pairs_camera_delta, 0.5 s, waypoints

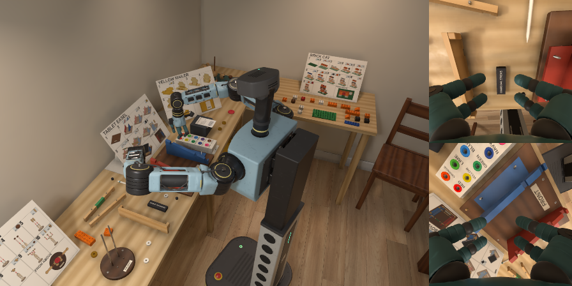R -191 -43 1679, -1 77 63, 50 55 -67, 40, tips 19 -27 112, 19 29 114, -19 29 114, -19 -30 115. L -333 216 1460, 0 77 64, 40 -59 70, 39, tips 19 27 111, 19 -29 114, -19 -29 114, -19 31 116. Base. Camera 1212, 1 -77 -64

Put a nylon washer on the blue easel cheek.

R: position x=+0 y=-1 z=+0 rotation rx=+0.0 ry=-1.7 rz=-1.3 grip=-13 thumb thumb_x=+0 thumb_y=+5 thumb_z=-3 index index_x=+0 index_y=-9 index_z=-6 middle middle_x=+0 middle_y=-9 middle_z=-6 ring ring_x=+0 ring_y=+9 ring_z=-6 | L: position x=-3 y=+5 z=-2 rotation rx=-0.2 ry=-0.5 rz=+0.6 grip=-12 thumb thumb_x=+0 thumb_y=-5 thumb_z=-2 index index_x=+0 index_y=+8 index_z=-5 middle middle_x=+0 middle_y=+8 middle_z=-5 ring ring_x=+0 ring_y=-9 ring_z=-8 | base forward=+0 left=+0 turn_left=+0.0
